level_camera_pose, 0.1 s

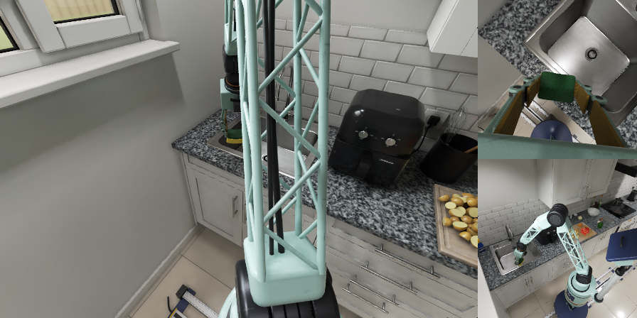R -8 529 803, -1 97 26, 100 0 7, 79. Base. Camera 1605, 0 65 76, 100 0 0
R498632451499597526600500507079 B500500500

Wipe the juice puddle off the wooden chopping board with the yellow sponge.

R498632451498597526600500507078 B478500500
